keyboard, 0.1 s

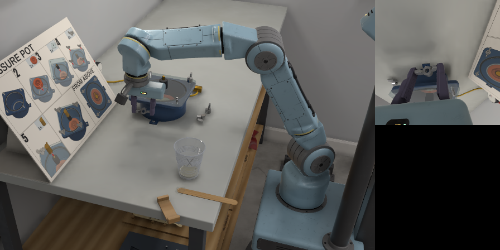R -126 659 1084, -5 100 6, -99 -6 13, 40. Camera 732, 2 55 84, 100 -3 0

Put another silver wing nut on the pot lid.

> r5 w6 k4 e7 j2 x10
